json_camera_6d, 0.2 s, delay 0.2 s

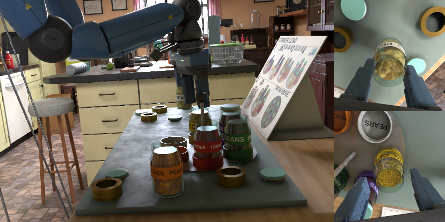R 76 -26 901, 14 96 23, -38 -16 91, 65. L 60 -95 1269, 15 96 23, -32 -17 93, 48. Base. Camera 290, -7 -98 -20
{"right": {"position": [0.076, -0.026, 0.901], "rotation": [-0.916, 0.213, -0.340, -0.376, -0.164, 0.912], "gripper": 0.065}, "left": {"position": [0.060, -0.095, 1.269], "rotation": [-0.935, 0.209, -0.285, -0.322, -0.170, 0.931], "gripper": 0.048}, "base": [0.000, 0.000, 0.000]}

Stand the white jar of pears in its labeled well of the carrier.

{"right": {"position": [0.013, -0.033, 0.832], "rotation": [-0.970, 0.179, -0.162, -0.195, -0.190, 0.962], "gripper": 0.069}, "left": {"position": [0.047, -0.103, 1.179], "rotation": [-0.949, 0.203, -0.242, -0.280, -0.181, 0.943], "gripper": 0.040}, "base": [0.000, 0.000, 0.000]}
